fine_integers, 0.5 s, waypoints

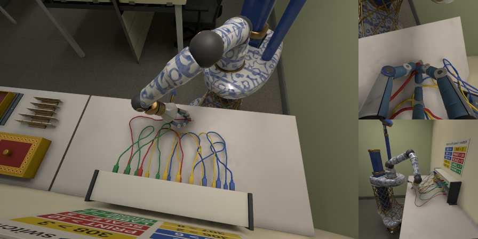R 419 -25 841, -44 58 -69, 49 79 36, 7, tips 0 -14 146, 3 1 144, -14 9 146. Base. Camera 706 168 1566, -32 -28 -90, -56 83 -5
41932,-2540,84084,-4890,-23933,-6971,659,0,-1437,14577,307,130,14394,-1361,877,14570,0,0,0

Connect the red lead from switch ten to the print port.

42074,-2510,86020,-6350,-23603,-7637,0,0,-590,14180,-549,-323,13888,-259,175,13970,-16,-8,-7
